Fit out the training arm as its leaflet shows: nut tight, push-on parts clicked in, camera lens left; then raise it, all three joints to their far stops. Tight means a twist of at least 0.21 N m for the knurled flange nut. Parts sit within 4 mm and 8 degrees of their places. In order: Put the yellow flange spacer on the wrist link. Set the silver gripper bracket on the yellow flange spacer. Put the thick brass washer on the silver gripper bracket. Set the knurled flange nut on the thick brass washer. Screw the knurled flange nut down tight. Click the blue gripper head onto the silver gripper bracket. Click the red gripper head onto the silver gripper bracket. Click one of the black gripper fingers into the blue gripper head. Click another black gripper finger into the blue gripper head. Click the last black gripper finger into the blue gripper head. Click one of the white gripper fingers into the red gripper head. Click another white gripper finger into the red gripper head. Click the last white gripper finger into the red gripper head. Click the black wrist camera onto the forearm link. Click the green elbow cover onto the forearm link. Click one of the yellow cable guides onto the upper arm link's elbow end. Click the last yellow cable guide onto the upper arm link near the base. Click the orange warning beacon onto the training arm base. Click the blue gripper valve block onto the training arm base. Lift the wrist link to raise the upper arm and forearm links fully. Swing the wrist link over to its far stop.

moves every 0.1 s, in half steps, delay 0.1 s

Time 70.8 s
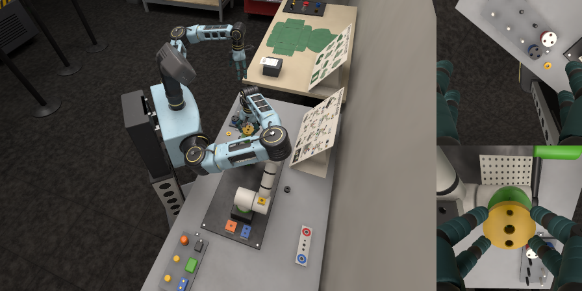C553 R523730445500600500406501533041t519472631i519529631m481529631r481471631e537663371 L513710535500600500532500405112t519566631i519434631m481434631r481566631e440667550

R498512496
R498512498
R498512498
R498512498
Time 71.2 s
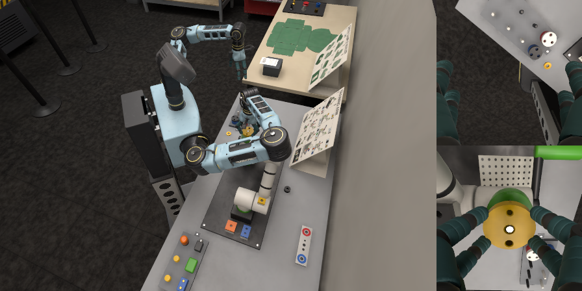C553 R523732445500600500406500533041t519472631i519529631m481529631r481471631e537664371 L514710535500600500532500405112t519566631i519434631m481434631r481566631e440667550

R498512498
R498512498t499508499i501484496m501484496r501515496
R498512496
R500512496
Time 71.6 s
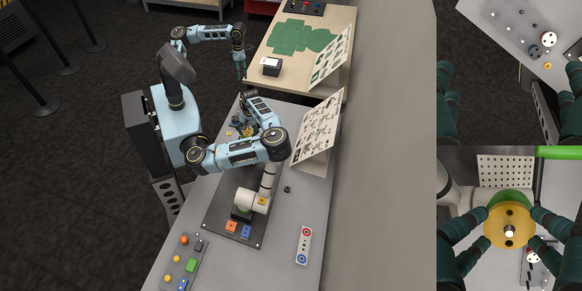C553 R522735445500600500406501533042t519471631i519529631m481529631r481471631e538665372 L514710535500600500532500405112t519566631i519434631m481434631r481566631e440667550

R500512498
R500512498
R498512498
R498514496
